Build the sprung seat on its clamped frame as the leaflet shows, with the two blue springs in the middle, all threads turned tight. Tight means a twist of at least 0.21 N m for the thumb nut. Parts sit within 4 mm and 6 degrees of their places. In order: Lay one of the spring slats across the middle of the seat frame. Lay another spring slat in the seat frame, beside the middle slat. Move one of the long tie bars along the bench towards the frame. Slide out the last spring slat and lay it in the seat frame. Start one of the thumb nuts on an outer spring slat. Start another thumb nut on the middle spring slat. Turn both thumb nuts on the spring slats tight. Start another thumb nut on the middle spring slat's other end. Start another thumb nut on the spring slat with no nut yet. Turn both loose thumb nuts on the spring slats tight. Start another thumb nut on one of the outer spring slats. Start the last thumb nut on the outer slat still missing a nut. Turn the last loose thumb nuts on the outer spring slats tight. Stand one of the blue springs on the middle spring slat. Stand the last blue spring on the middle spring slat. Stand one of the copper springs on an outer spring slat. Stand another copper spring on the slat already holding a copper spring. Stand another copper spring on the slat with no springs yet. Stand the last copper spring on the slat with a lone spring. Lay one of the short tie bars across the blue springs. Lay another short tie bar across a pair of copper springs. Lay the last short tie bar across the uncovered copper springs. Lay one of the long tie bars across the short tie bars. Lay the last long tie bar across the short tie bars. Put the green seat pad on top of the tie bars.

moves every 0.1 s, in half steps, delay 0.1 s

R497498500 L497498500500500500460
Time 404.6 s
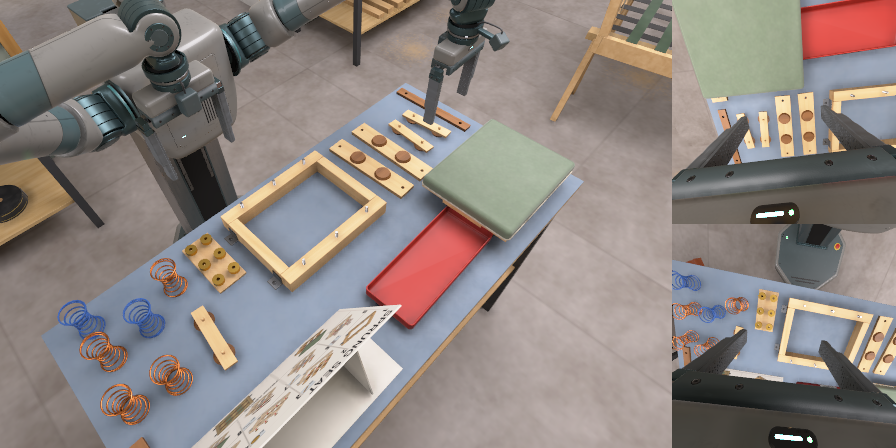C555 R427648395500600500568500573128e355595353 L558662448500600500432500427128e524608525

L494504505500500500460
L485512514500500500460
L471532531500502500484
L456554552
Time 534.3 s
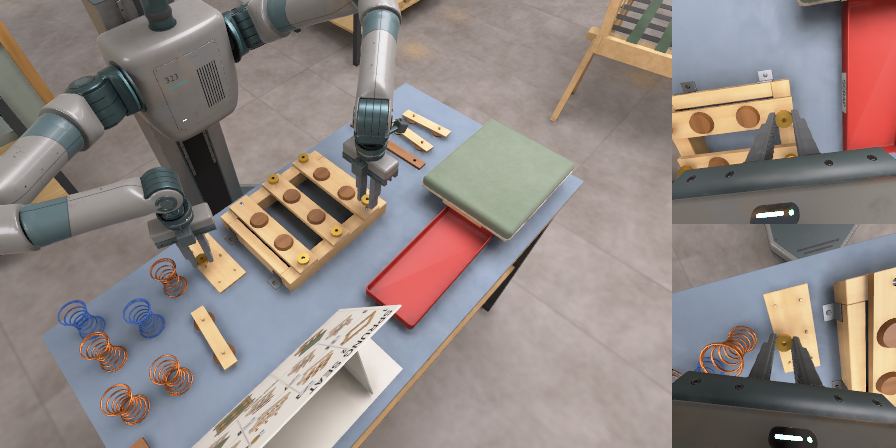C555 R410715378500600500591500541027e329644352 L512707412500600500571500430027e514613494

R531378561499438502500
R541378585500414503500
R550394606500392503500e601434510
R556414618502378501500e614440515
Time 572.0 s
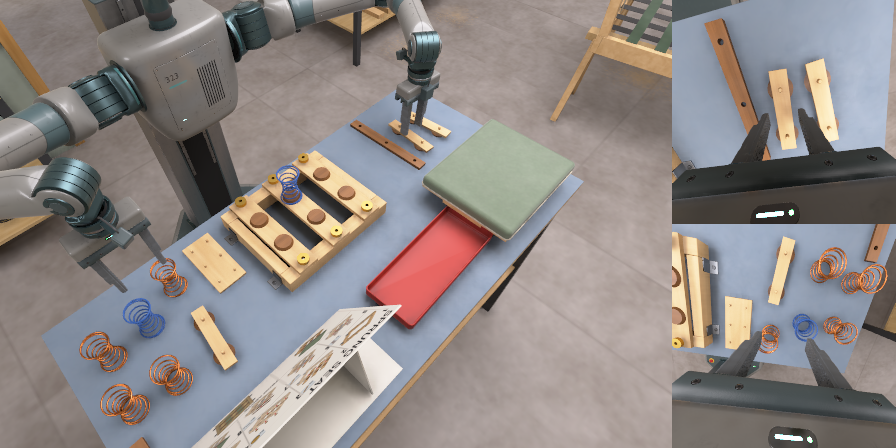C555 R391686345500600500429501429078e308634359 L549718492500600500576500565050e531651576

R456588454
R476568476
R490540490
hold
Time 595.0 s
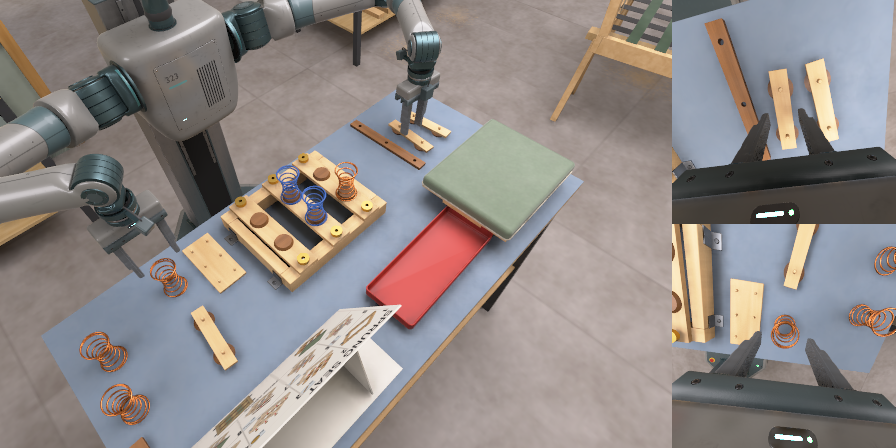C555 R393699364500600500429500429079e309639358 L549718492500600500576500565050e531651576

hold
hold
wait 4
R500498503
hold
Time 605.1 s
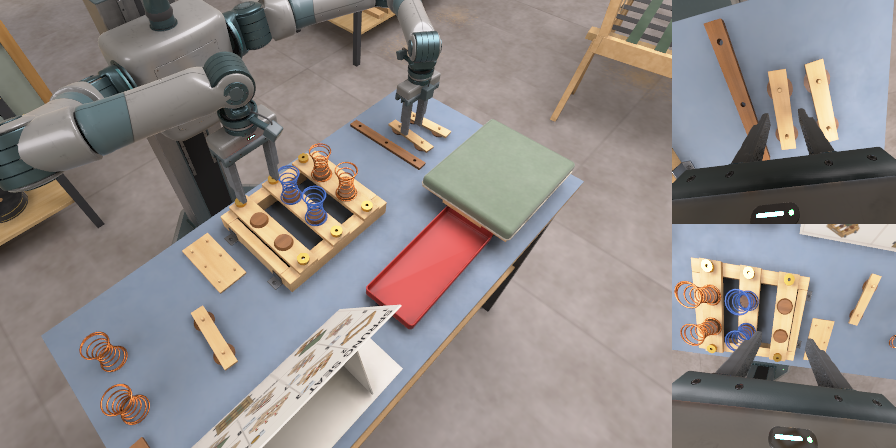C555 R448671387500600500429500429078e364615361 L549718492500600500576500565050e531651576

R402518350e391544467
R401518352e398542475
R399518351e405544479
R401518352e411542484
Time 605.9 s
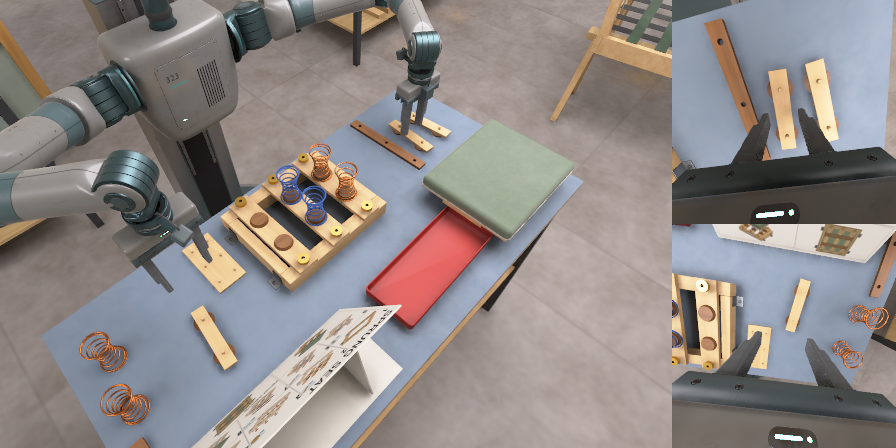C555 R417677340500600501429501429078e334629355 L549718492500600500576500565050e531651576

R404522352e460528498
R404528352e472524498
R406538356
R410552361
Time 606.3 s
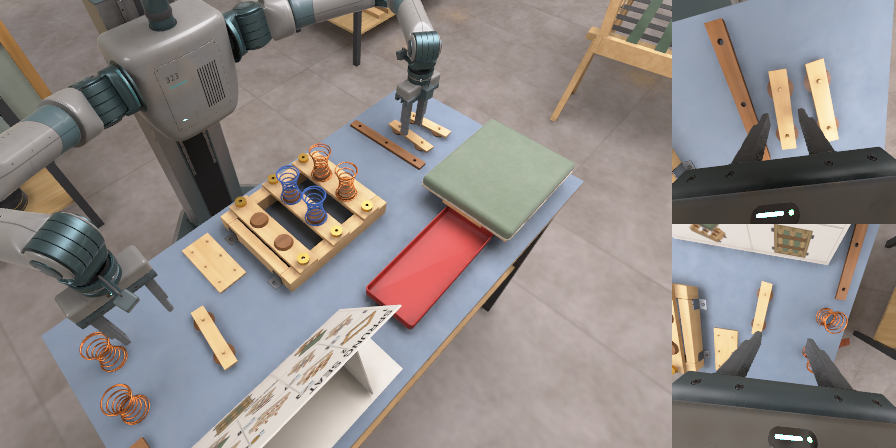C555 R402681316500600501429501429078e328633354 L549718492500600500576500565050e531651576

R423572380
R437584402
R457580436
R477564464
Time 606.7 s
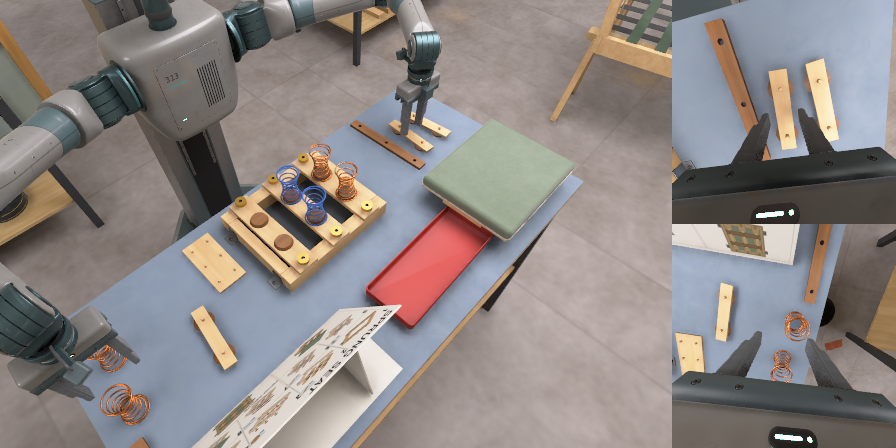C555 R390692297500600501429501429078e328640353 L549718492500600500576500565050e531651576

R490538486
hold
hold
hold
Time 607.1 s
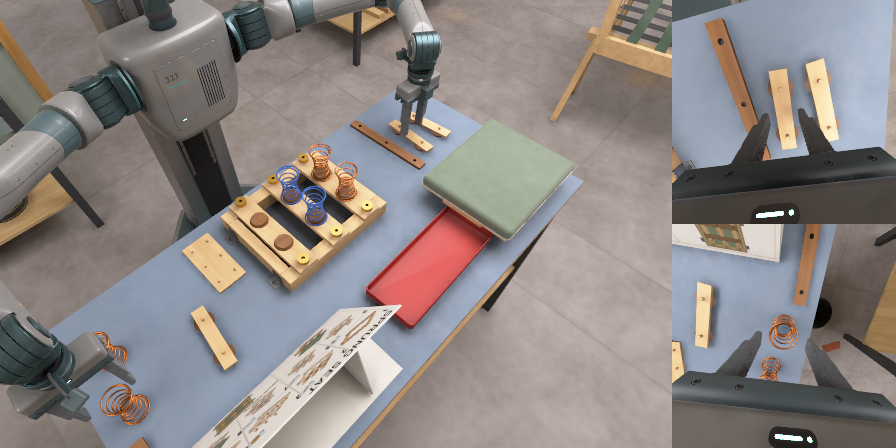C555 R388699294500600500429500429078e327642352 L549718492500600500576500565050e531651576

hold
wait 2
R502498504
hold
hold
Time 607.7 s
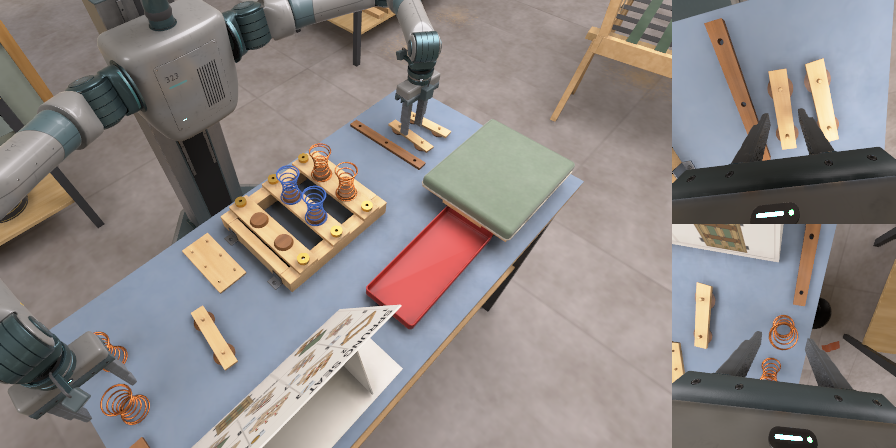C555 R388699294500600500429500430078e327642352 L549718492500600500576500565050e531651576

hold
hold
R499510502
R499524502
R497552500
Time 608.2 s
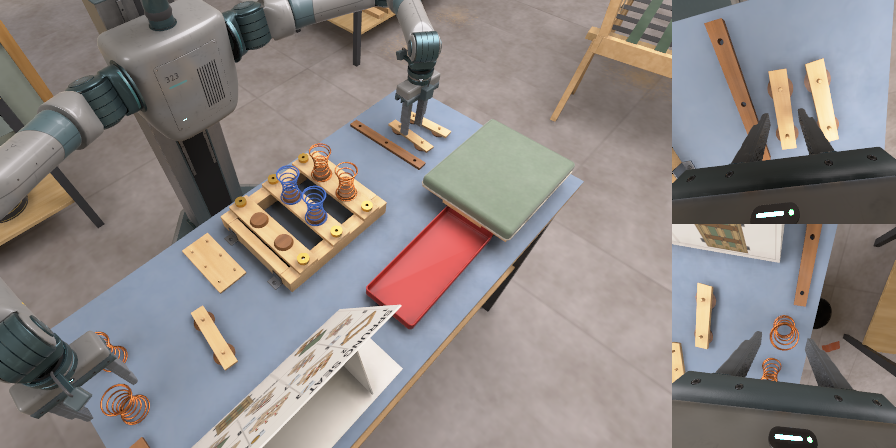C555 R389700294500600500429500429078e327643352 L549718492500600500576500565050e531651576

R497574500
R497594500
R499600502e497536498
R498594503
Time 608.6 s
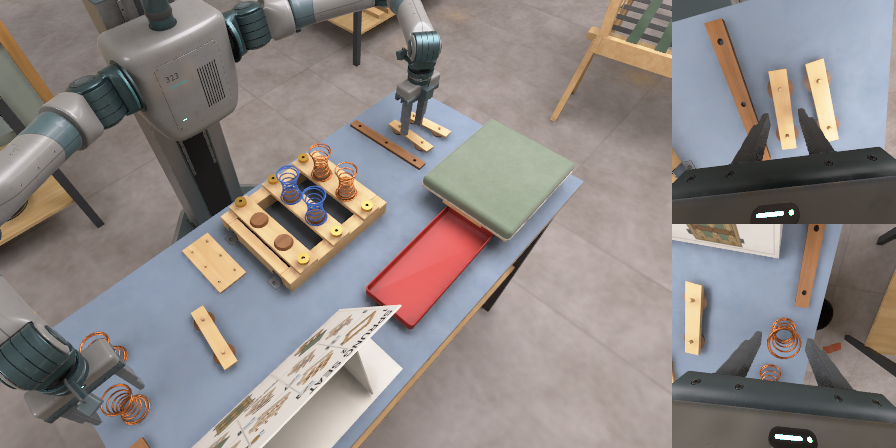C555 R389712294499600500429500429078e326648352 L549718492500600500576500565050e531651576

R498580503
R498560503
R499542502
hold
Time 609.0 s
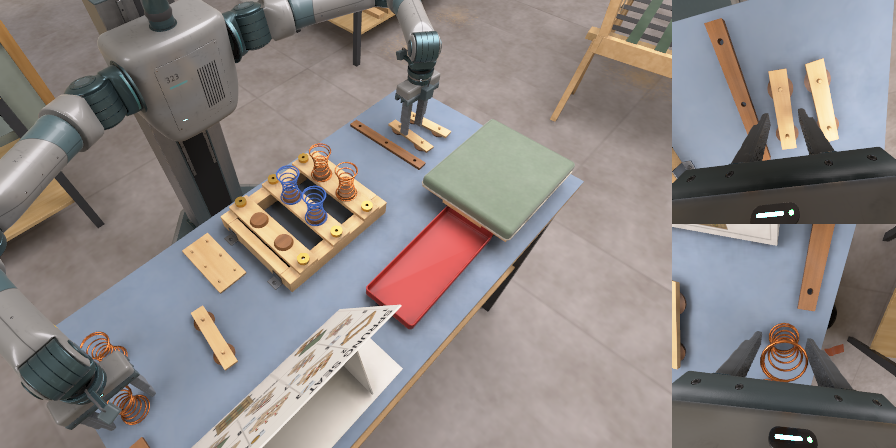C555 R388725294500600500429500429078e326652351 L549718492500600500576500565050e531651576

R499510502500500500469
hold
hold
hold
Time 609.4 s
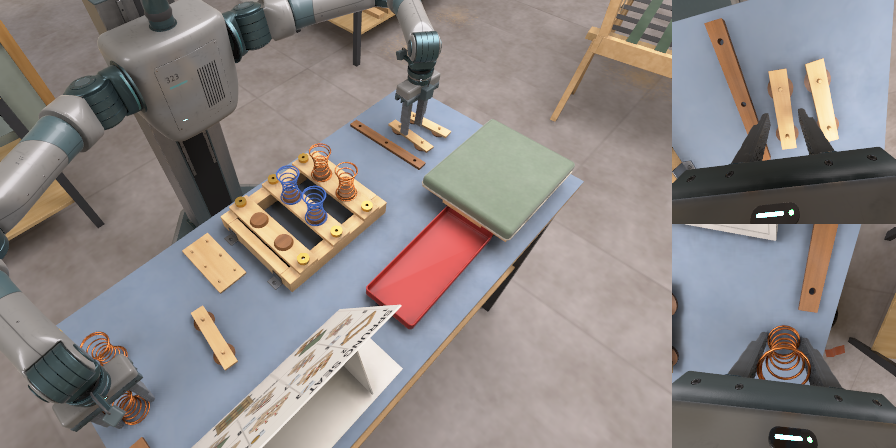C555 R388727294499600500429500430059e326653351 L549718492500600500576500565050e531651576

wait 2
R500496503
R500484503
R502468504
R508436513
R519412528
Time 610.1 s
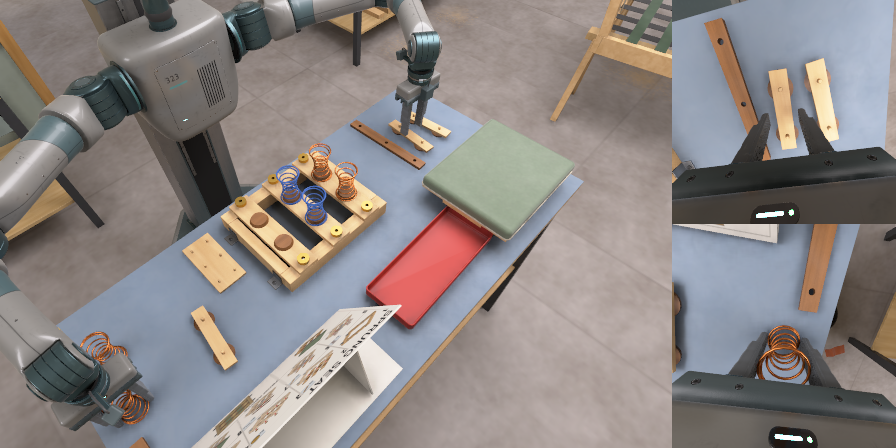C555 R389723294500600500429500430059e326651351 L549718492500600500576500565050e531651576

R542400559
R564402587
R583420612e519456504
R593438624
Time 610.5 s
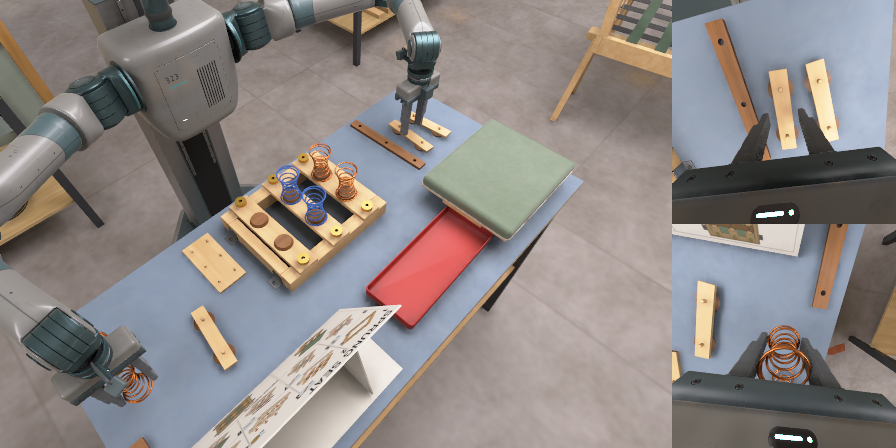C555 R398708305500600499429499429059e326645352 L549718492500600500576500565050e531651576

R598456632
R600466636
R601470637
R601470637
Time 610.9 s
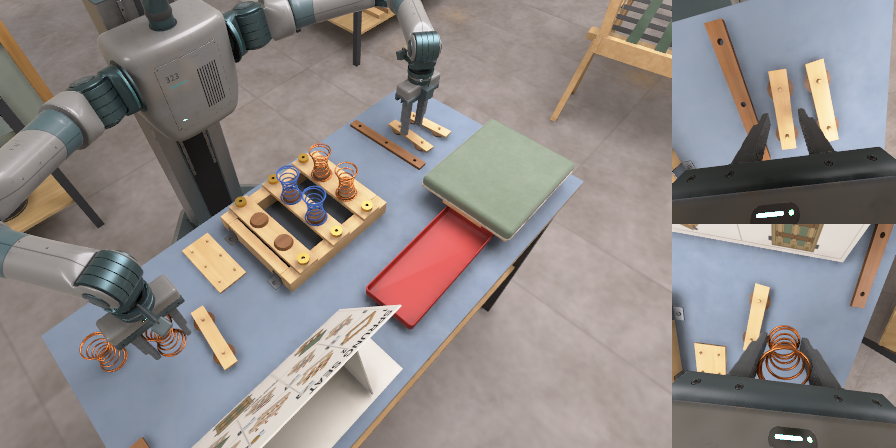C555 R413702326499600499429499430059e332640352 L549718492500600500576500565050e531651576

R601472637e578470501
R603472639501500498500e588468503
R603472639e595464508
R603474639e602466511
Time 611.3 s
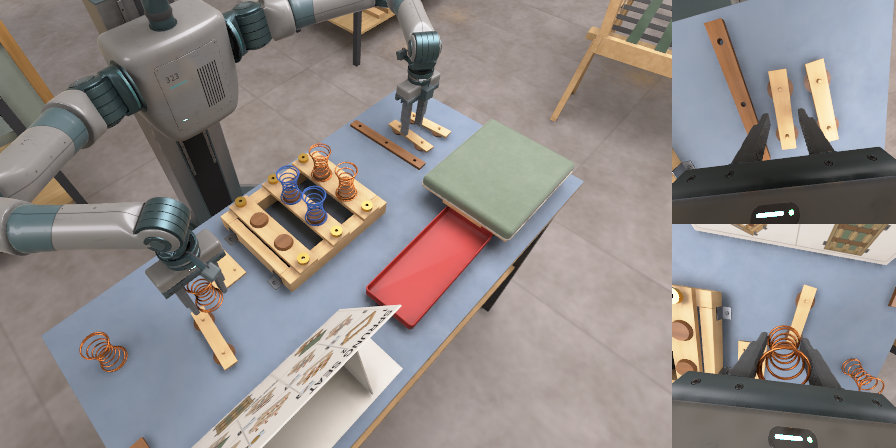C555 R430698348499600499429499430059e345635352 L549718492500600500576500565050e531651576

R601478637e613468516
R601484637e617470521
R600496636
R598510632
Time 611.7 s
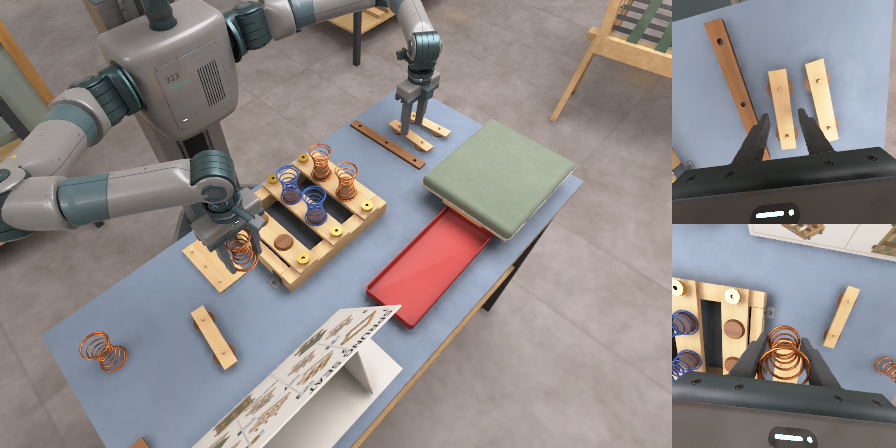C555 R446695369499600499429499430059e363630355 L549718492500600500576500565050e531651576

R585534616
R566552590
R542558559
R521550532
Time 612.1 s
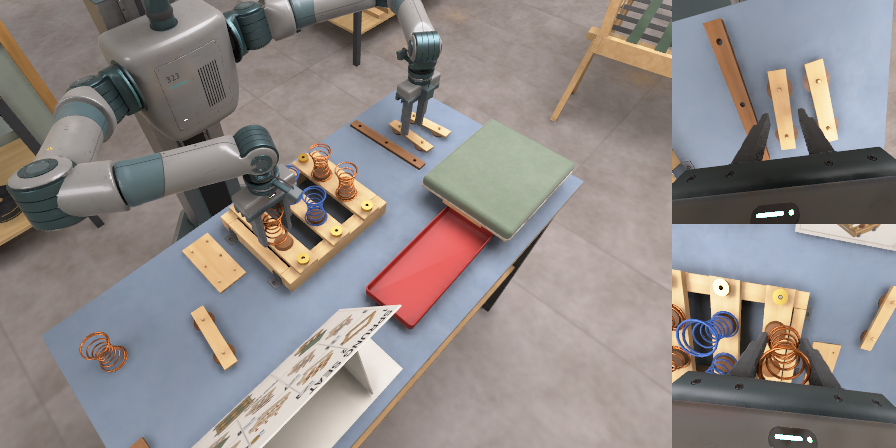C555 R459702385499600499429499430059e378631359 L550718492500600500576500565050e531651576

R507532515
R501516506
hold
hold
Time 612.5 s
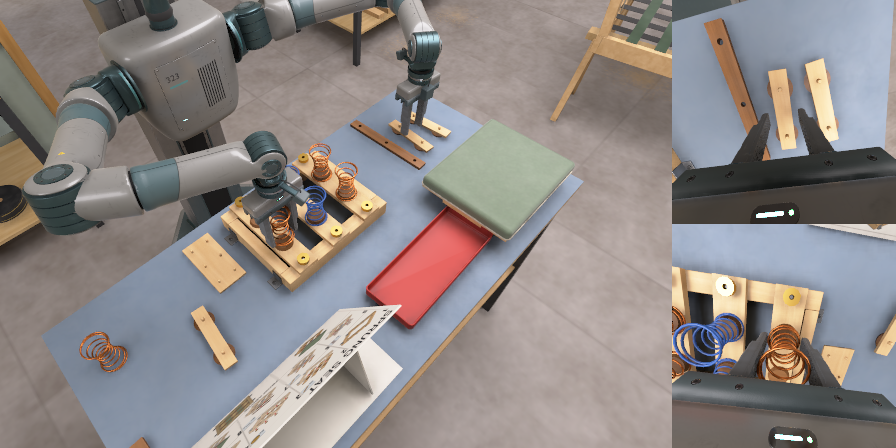C555 R460706387500600500429500430059e380633359 L549718492500600500576500565050e531651576

hold
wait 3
R494498498
hold
hold
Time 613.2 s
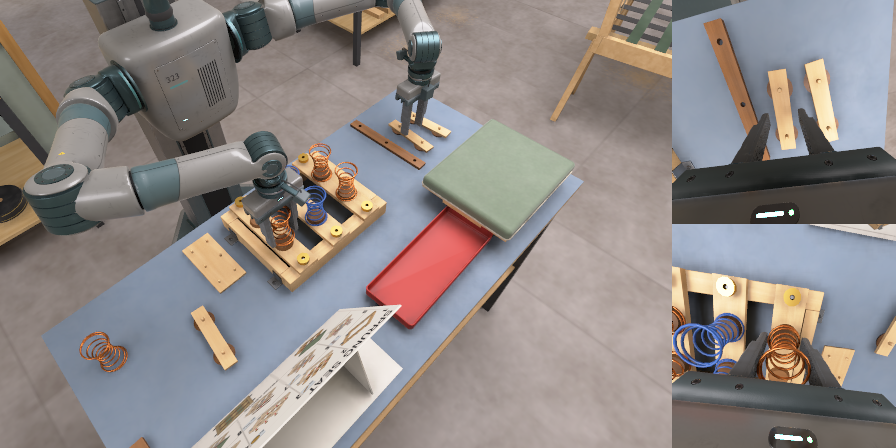C555 R460706387500600500429500430059e380633359 L549718492500600500576500565050e531651576

hold
hold
R497510498
R498522496
R498532496
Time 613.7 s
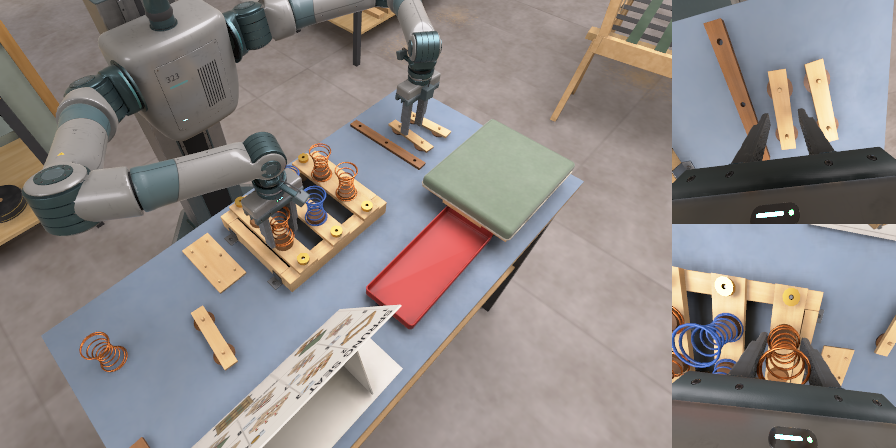C555 R460708386500600500429500430059e380634358 L549718492500600500576500565050e531651576

R497534498
R496524499
R496514499500500500516
R497502500
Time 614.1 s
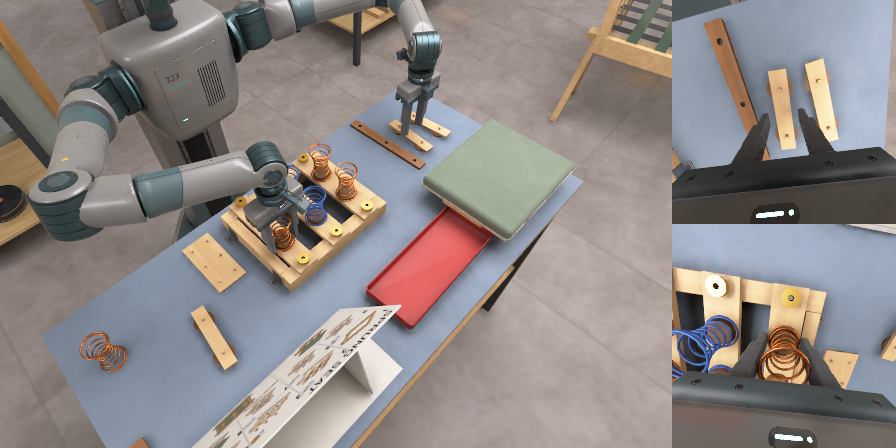C555 R460712386500600500429500429059e380637358 L549718492500600500576500565050e531651576

hold
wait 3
R497496500
R497484500
R497466500e501480506
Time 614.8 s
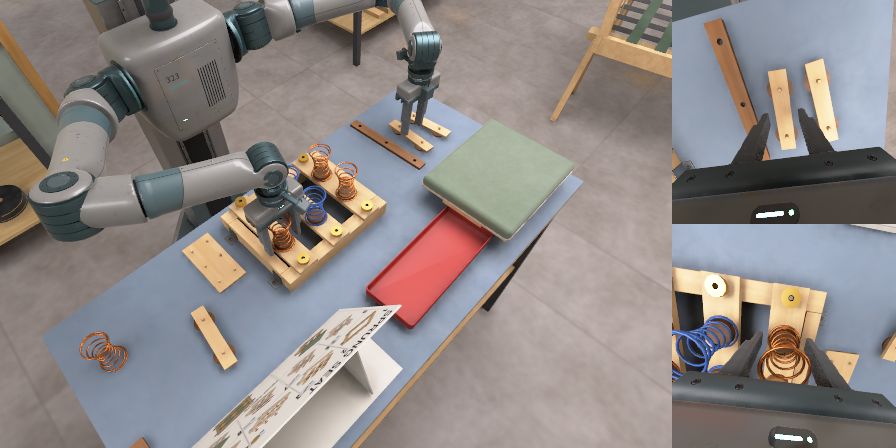C555 R460712386500600500429500430075e380637358 L549718492500600500576500565050e531651576

R497432500e498460510
R497398500
R497364500
R496346499
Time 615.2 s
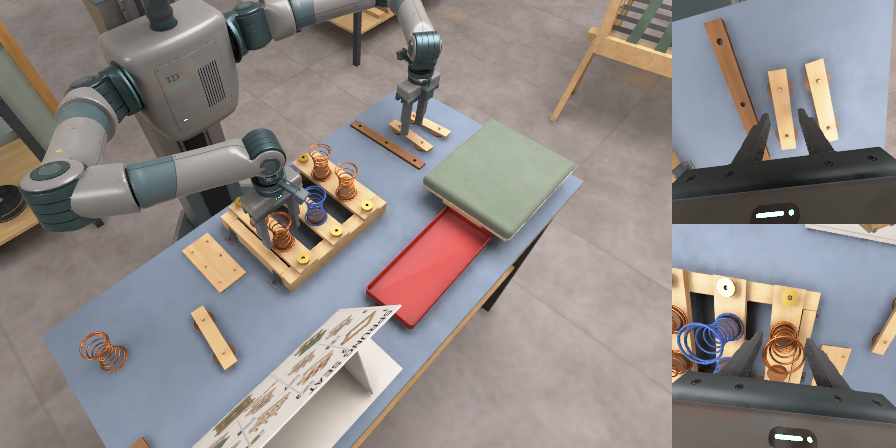C555 R460699386500600500429500430075e379629360 L549718492500600500576500565050e531651576

R492348497
R482364490500500500504
R456388472
R425410450
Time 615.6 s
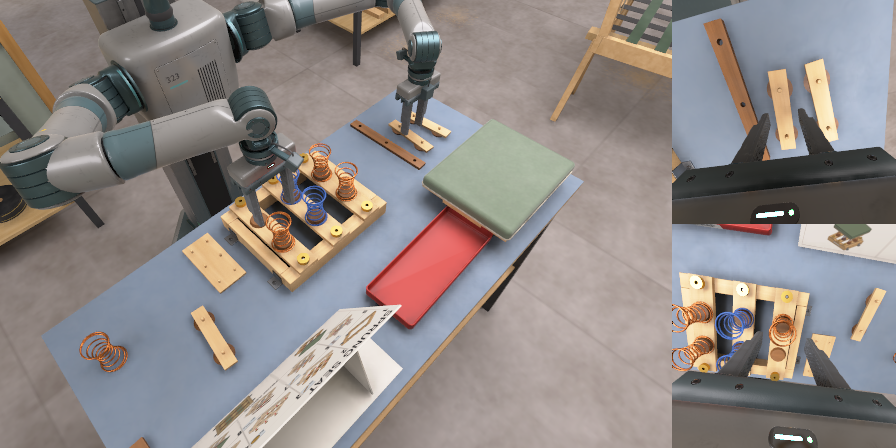C555 R458676385500600500429500429075e376619363 L549718492500600500576500565050e531651576

R394440425e397488479
R372466410e376506471
R361492402e365522469
R358510400e363536472
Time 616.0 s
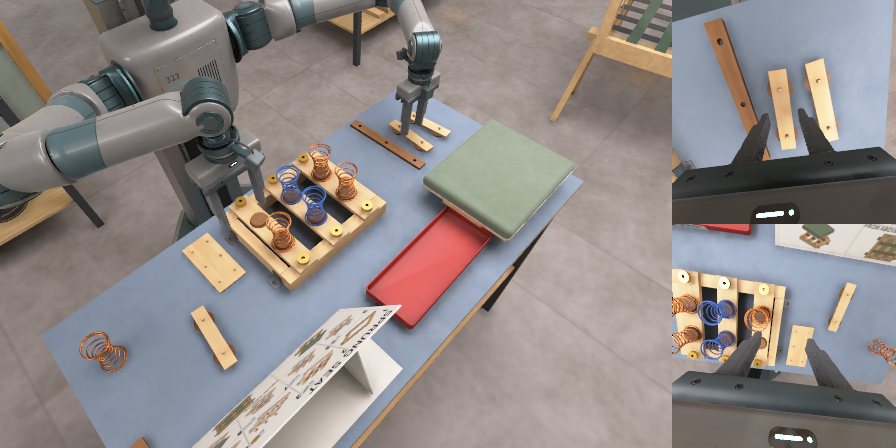C555 R440669372501600500429500430079e357618359 L549718492500600500576500565050e531651576

R358520400e364544478
R358524400e367550484
R357526401e372552491
R358528400e375554497
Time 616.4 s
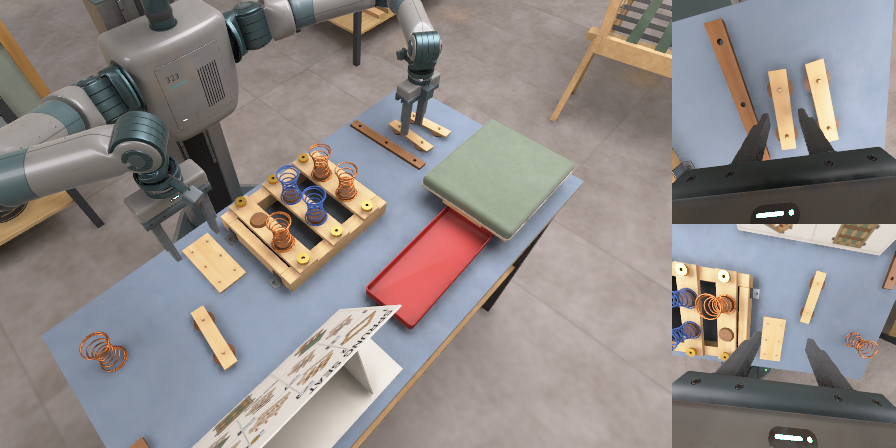C555 R418673356500600500429500430079e335625356 L549718492500600500576500565050e531651576

R357528401e383554503
R358528400e388552509
R359530401e395552514
R361534402e401550519
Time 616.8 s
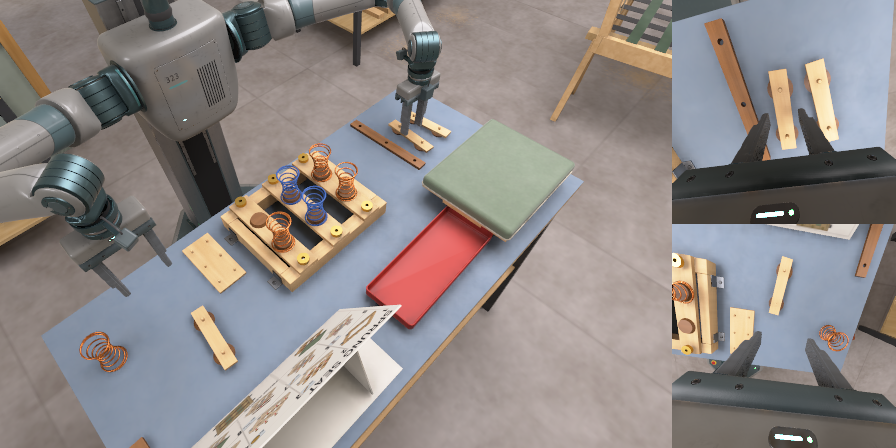C555 R396677340500600500429501429079e316634357 L549718492500600500576500565050e531651576

R364546404e410552520
R370560411e420554520
R391582426e430554519
R417594444
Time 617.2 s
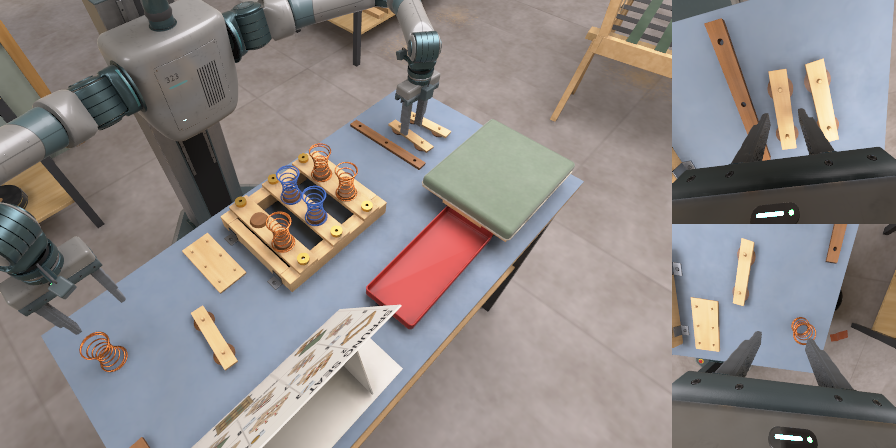C555 R376686325500600501429501430079e302643360 L549718492500600500576500565050e531651576

R448588466
R471566482
R489538495
R496518499
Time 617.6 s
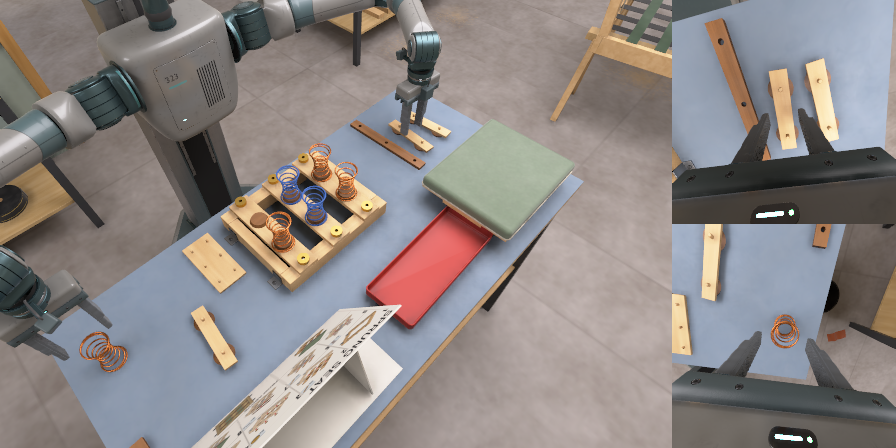C555 R369699320500600500429500430079e296648362 L549718492500600500576500565050e531651576

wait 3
R499498502
hold
hold
R500498503
hold
hold
R500510503
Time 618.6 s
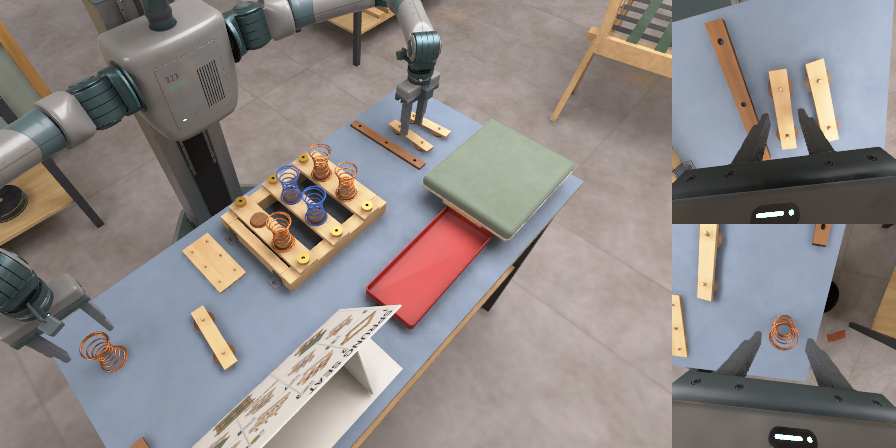C555 R369699320500600500429500430079e296648362 L549718492500600500576500565050e531651576

R500524503
R498550503
R499574502
R499592502
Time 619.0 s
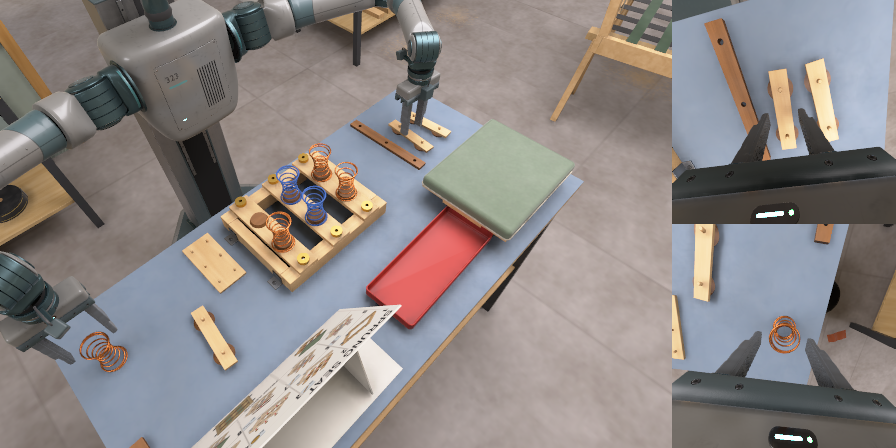C555 R369706320500600500429500430079e296650362 L549718492500600500576500565050e531651576

R499600502
R499594502
R499582502e501514498
R499560502
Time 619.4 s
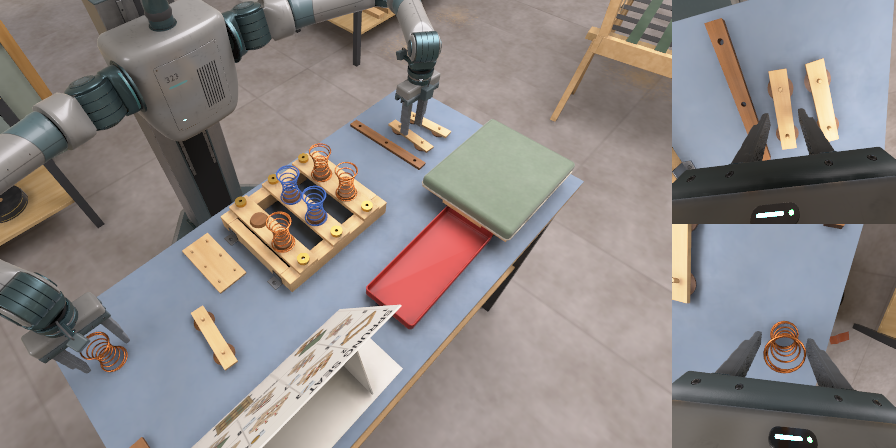C555 R369721320499600500429500430079e295654362 L549718492500600500576500565050e531651576

R499540502
R499522502
R498510503500500500469
hold
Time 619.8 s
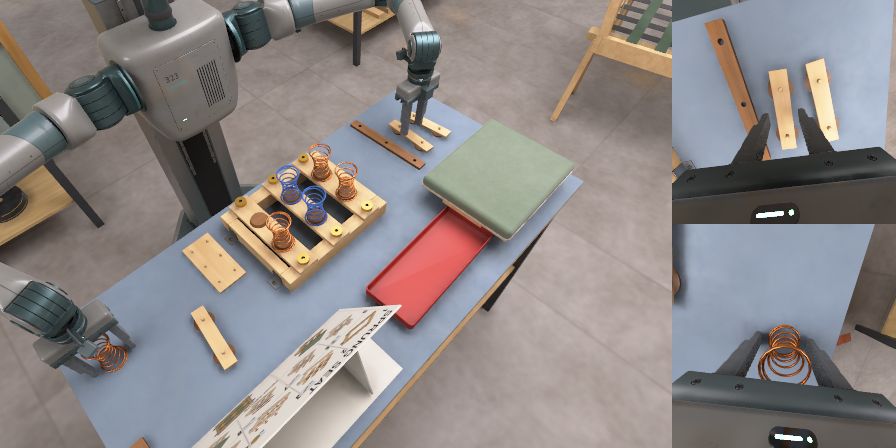C555 R369727320500600500429500430061e295655362 L549718492500600500576500565050e531651576

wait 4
R499496502
R499484502
R499464502
R499430502
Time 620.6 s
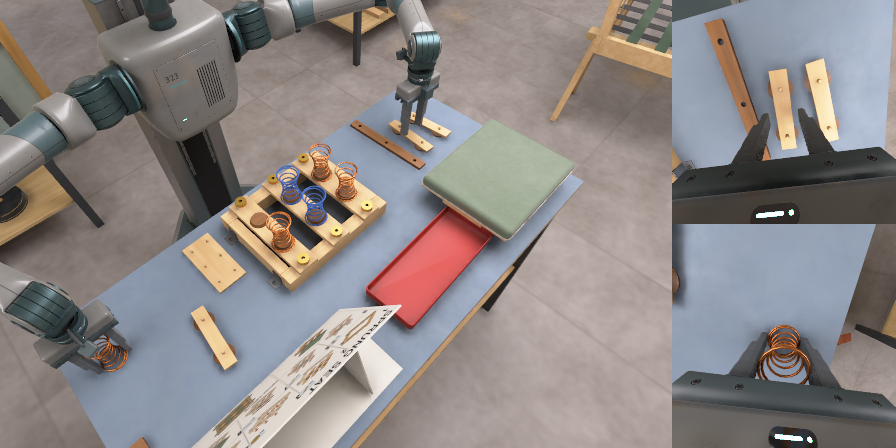C555 R369726320500600500429500430058e295655362 L549718492500600500576500565050e531651576

R502400504
R515380518
R531378536
R556390566e536458487
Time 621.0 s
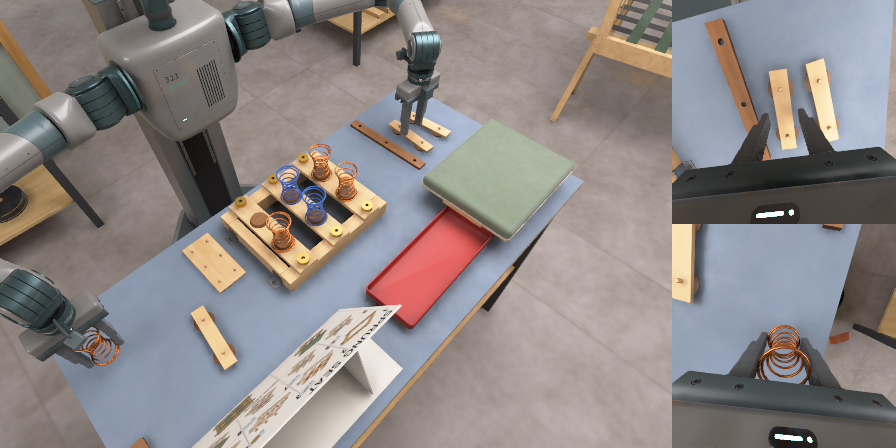C555 R370711321500600500429500430058e296651362 L549718492500600500576500565050e531651576

R581408594e549452483
R599432616
R610452629
R614468634
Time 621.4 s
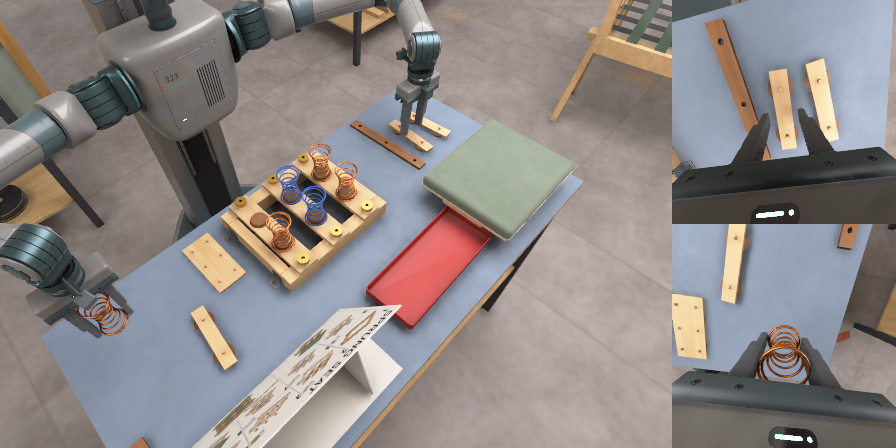C555 R383697335499600499429499430058e304644359 L549718492500600500576500565050e531651576

R617478636e596454475
R617484636
R619486637
R619488640
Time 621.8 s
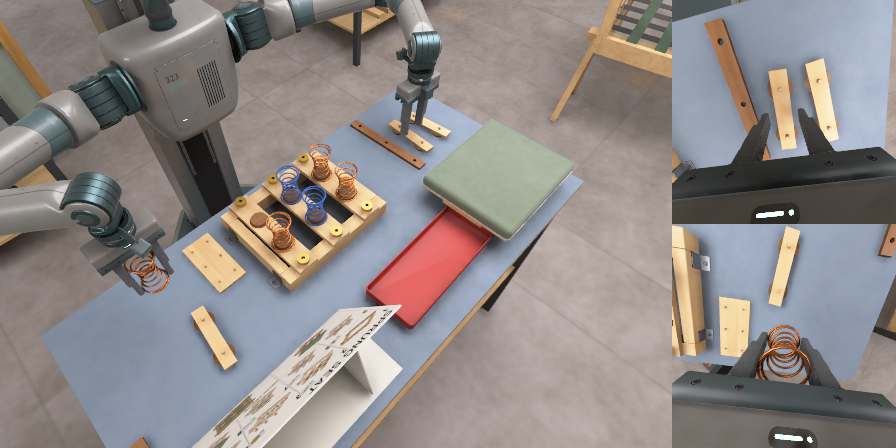C555 R401694356499600499429499430058e320637355 L549718492500600500576500565050e531651576

R619490640e640456489
R619494637e649454497
R619500637e655454506
R619510637e660464512
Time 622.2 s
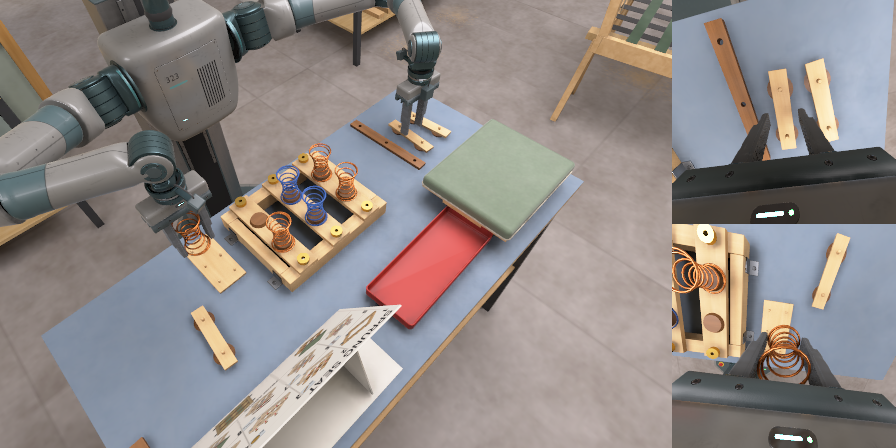C555 R420692378499600499429499430058e342629354 L549718492500600500576500565050e531651576

R615526632e660476520
R601548617
R581566594
R553568564502500497500
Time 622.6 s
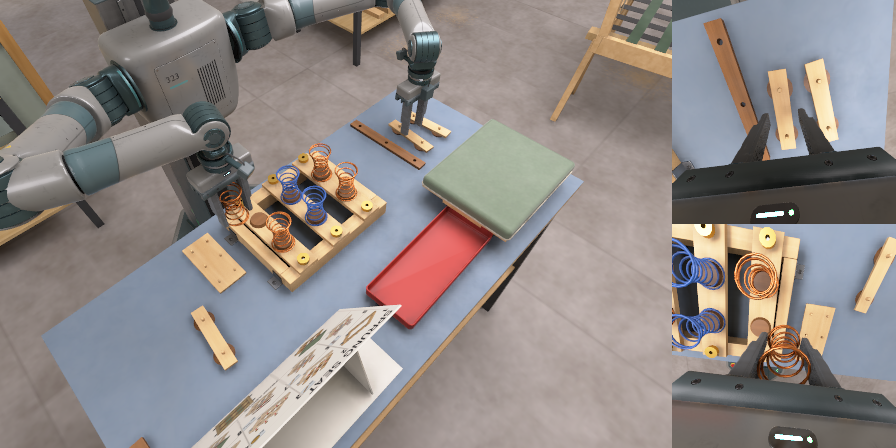C555 R438697398499600499429498430058e366626357 L549718492500600500576500565050e531651576

R529560535
R512540518
R503520507
hold
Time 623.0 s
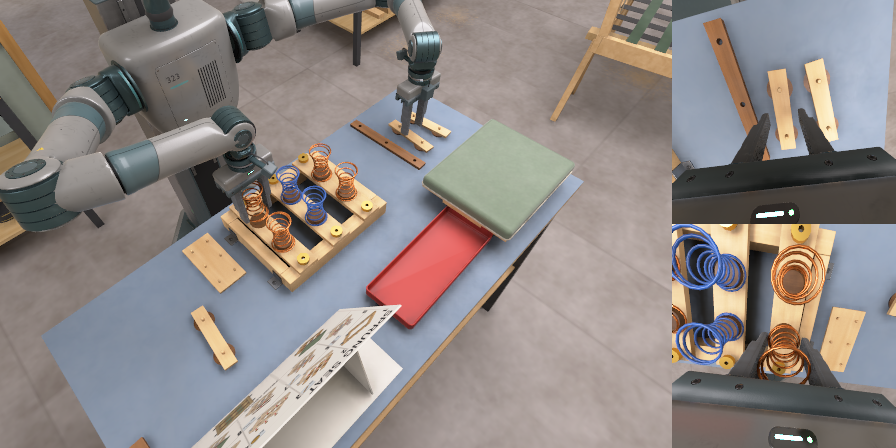C555 R443706404500600500429500430058e372630358 L549718492500600500576500565050e531651576

hold
hold
hold
hold
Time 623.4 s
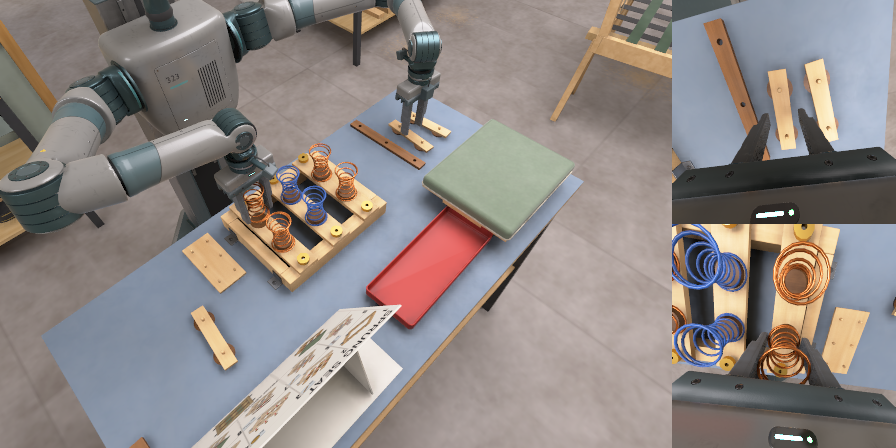C555 R443706404500600500429500430058e373630357 L549718492500600500576500565050e531651576

hold
R496500499
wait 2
R495510497 L498506499
R495522494 L498518499
R495532494 L500532497
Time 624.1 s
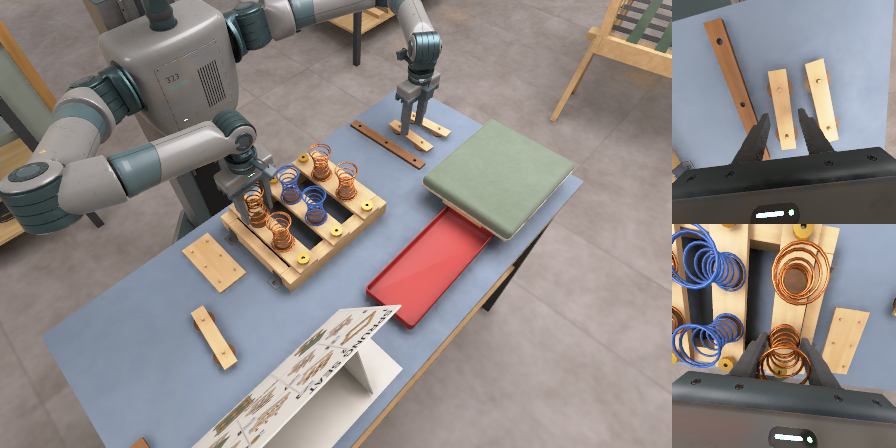C555 R443708404500600500429500430058e372631357 L549719492500600500576500565050e531651576

R497534498 L498540496
R498524499 L497538498
R497512500500500500516 L498530499
R497504500 L497516500
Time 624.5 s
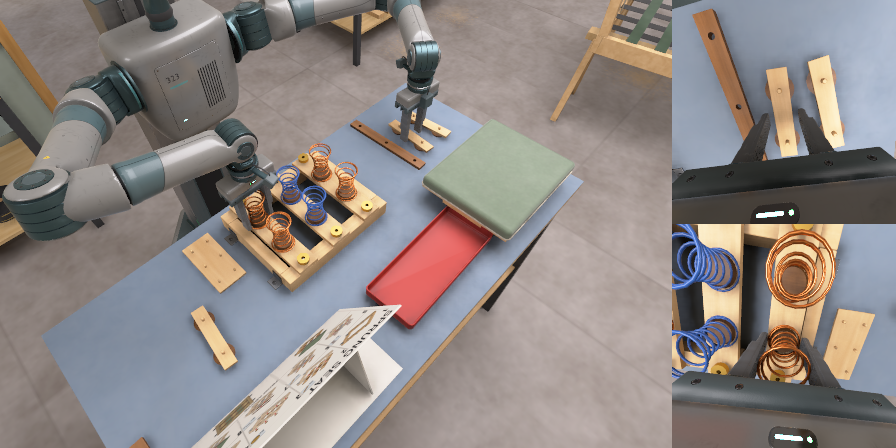C555 R443713403500600500429500430063e373634356 L550725492500600500576500565050e532653575

L497508500
hold
L497498500500500500469
hold
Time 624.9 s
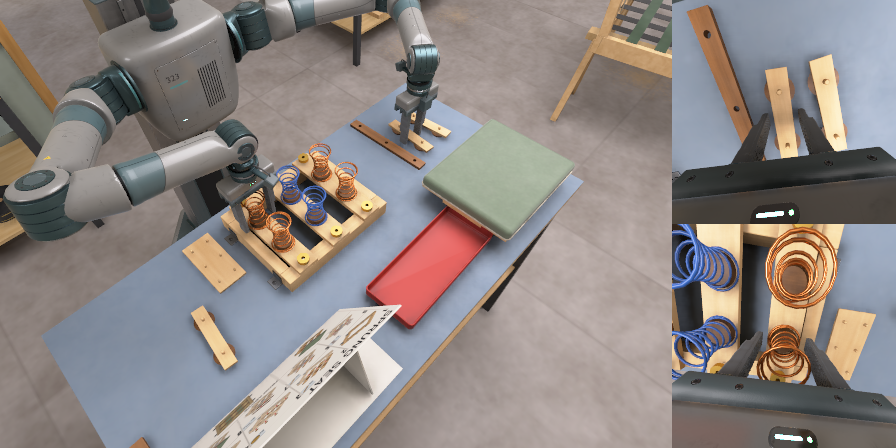C555 R443713403500600500429500430074e373634356 L550727492500600500576500565048e532654575

R497498500
hold
R497496500
R497484500
R497466500 L498496499
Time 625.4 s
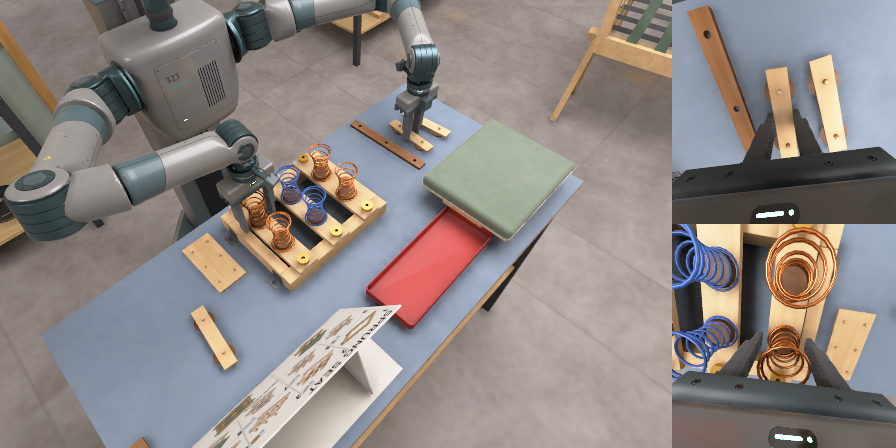C555 R443713403500600500429500430074e373634356 L550727492500600500576500565031e532654575

R497434500e491462509 L498484499
R497402500e488444514 L495466497
R498368499e483426520 L487436491
R496348499 L475408480
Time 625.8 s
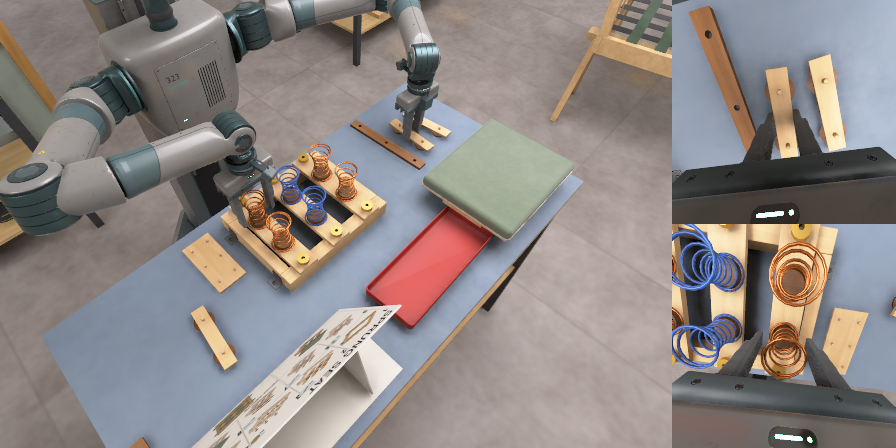C555 R443702403500600500429500430074e371626358 L550724491500600500576500565031e532653575

R494344491 L454386461
R489356480500500500476 L435380440500498500500e510444441
R483390451500502500500 L416386418e512436418
R474430423500504500500 L402398406502496501500
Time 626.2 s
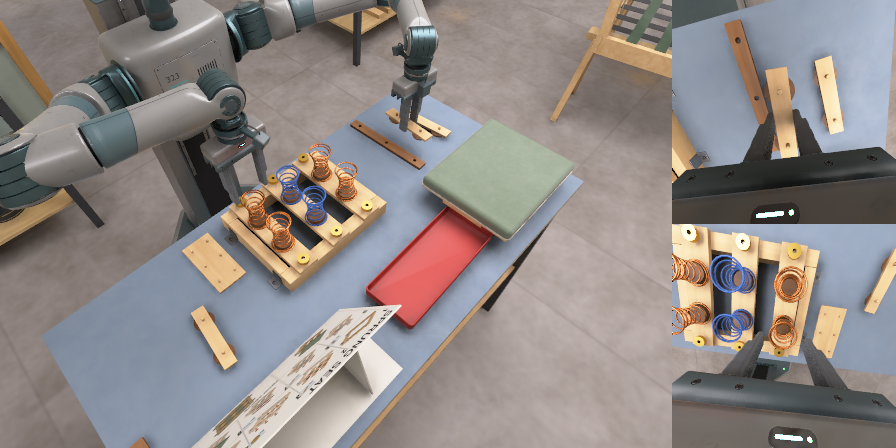C555 R442678401500600500429500430050e366615362 L543707485500600499576500565031e533645568

R465480390500506500500 L393412398
R460518366500508500500 L388418394
R457546352500508500500 L387424393500498500500e498438378
R455560348499508502500 L385424392500496500500e490434375
